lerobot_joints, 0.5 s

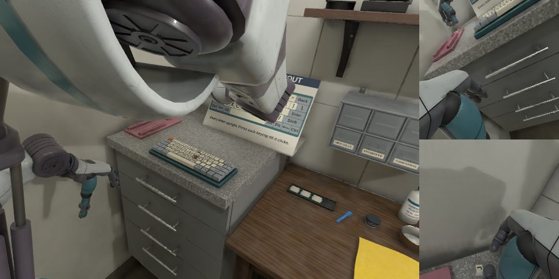R joints 71 7 -73 57 59 -39 21, 852 196 914, -1 28 -96, 86 49 14, 13, tips 24 35 133, 26 82 135, 9 54 93. L joints -30 19 -9 137 -5 -60 22, 292 200 782, 2 2 -100, -100 1 -2, 119, tips 22 14 152, 30 -130 154, 6 -130 154. Torso joints 560. Base. Camera -162 -305 1332, 84 28 -47, 35 -93 7
{"right_j1.pos": 71.1, "right_j2.pos": 7.4, "right_j3.pos": -72.7, "right_j4.pos": 57.1, "right_j5.pos": 58.6, "right_j6.pos": -38.5, "right_j7.pos": 21.3, "right_grip.pos": 11, "right_thumb_x.pos": 23.9, "right_thumb_y.pos": 34.7, "right_thumb_z.pos": 133.2, "right_index_x.pos": 25.7, "right_index_y.pos": 82.0, "right_index_z.pos": 135.4, "right_middle_x.pos": 8.9, "right_middle_y.pos": 54.5, "right_middle_z.pos": 93.1, "left_j1.pos": -30.0, "left_j2.pos": 18.9, "left_j3.pos": -8.6, "left_j4.pos": 137.3, "left_j5.pos": -5.4, "left_j6.pos": -60.0, "left_j7.pos": 21.6, "left_grip.pos": 100, "left_thumb_x.pos": 21.5, "left_thumb_y.pos": 13.8, "left_thumb_z.pos": 151.9, "left_index_x.pos": 29.9, "left_index_y.pos": -129.6, "left_index_z.pos": 153.6, "left_middle_x.pos": 5.8, "left_middle_y.pos": -130.1, "left_middle_z.pos": 154.5, "t1.pos": 560.0, "forward.pos": 0.0, "left.pos": 0.0, "turn_left.pos": 0.0}

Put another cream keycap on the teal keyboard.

{"right_j1.pos": 70.4, "right_j2.pos": 7.1, "right_j3.pos": -72.9, "right_j4.pos": 57.5, "right_j5.pos": 55.6, "right_j6.pos": -37.4, "right_j7.pos": 23.7, "right_grip.pos": 11, "right_thumb_x.pos": 24.0, "right_thumb_y.pos": 34.2, "right_thumb_z.pos": 133.2, "right_index_x.pos": 25.7, "right_index_y.pos": 82.1, "right_index_z.pos": 135.7, "right_middle_x.pos": 8.9, "right_middle_y.pos": 54.5, "right_middle_z.pos": 92.3, "left_j1.pos": -30.0, "left_j2.pos": 19.0, "left_j3.pos": -8.6, "left_j4.pos": 137.3, "left_j5.pos": -5.3, "left_j6.pos": -59.9, "left_j7.pos": 21.6, "left_grip.pos": 100, "left_thumb_x.pos": 21.4, "left_thumb_y.pos": 13.5, "left_thumb_z.pos": 151.9, "left_index_x.pos": 29.9, "left_index_y.pos": -129.6, "left_index_z.pos": 153.6, "left_middle_x.pos": 5.8, "left_middle_y.pos": -130.1, "left_middle_z.pos": 154.5, "t1.pos": 560.0, "forward.pos": 0.0, "left.pos": -0.1, "turn_left.pos": 0.0}
